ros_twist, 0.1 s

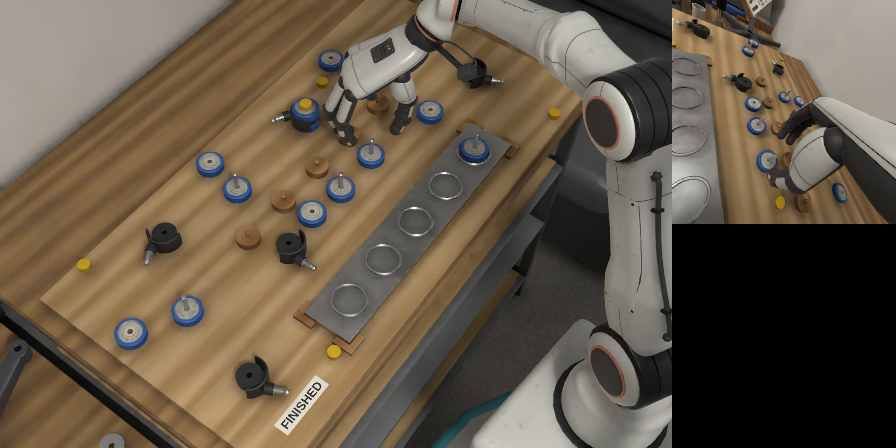R 639 -97 93, 0 0 -100, 59 80 0, 59, tips 21 26 177, 34 107 178, 9 107 178, -14 57 93, -30 55 85. Base. Camera 5 650 1190, 40 -41 -82, -72 -69 -1

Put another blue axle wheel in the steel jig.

twist: {linear: {x: 0.001, y: 0.001, z: -0.110}, angular: {x: 0.01, y: 0.01, z: 0.03}}
gripper: {position: 0.059}
thumb: {thumb_x: 0.000, thumb_y: 0.000, thumb_z: 0.000}
index: {index_x: 0.000, index_y: 0.000, index_z: 0.000}
middle: {middle_x: 0.000, middle_y: 0.000, middle_z: 0.000}
ring: {ring_x: 0.000, ring_y: 0.000, ring_z: 0.000}
little: {little_x: 0.000, little_y: 0.000, little_z: 0.000}
cmd_vel: {linear: {x: 0.000, y: 0.000}, angular: {z: 0.00}}
